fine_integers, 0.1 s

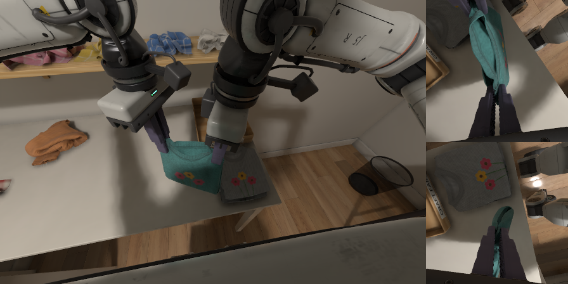R 327 -52 997, 5 11 -99, -92 39 0, 9. L 379 74 997, 0 1 -100, -89 46 1, 7. Base. Head -9 51. Camera 145 -12 1278, 62 -10 -78, -15 -99 0
32674,-5153,99727,-16789,25322,1070,850,37866,7416,99673,-16352,26807,118,687,0,0,0,-1537,8874

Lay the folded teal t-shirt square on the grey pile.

32334,-7967,99674,-17882,24748,1135,545,36419,5196,99659,-17402,26285,86,554,-1,-2,-2,-1538,8874
